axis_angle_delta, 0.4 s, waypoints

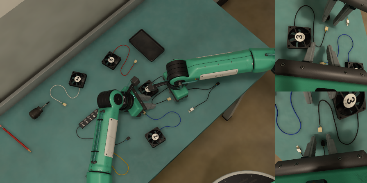R 603 132 30, -1 2 -100, 100 2 -1, 27. L 616 231 34, -9 -69 -72, -98 -5 17, 30. Base. Camera 143 454 1489, 34 -13 -93, -44 -90 -4

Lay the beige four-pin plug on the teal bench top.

right position: 0.1 0.9 -0.3; rotation: -0.99 0.11 0.00 1.2; gripper: 2.5
left position: 0.3 1.0 0.1; rotation: 0.32 0.92 0.22 2.2
base: 0.0 0.0 0.0
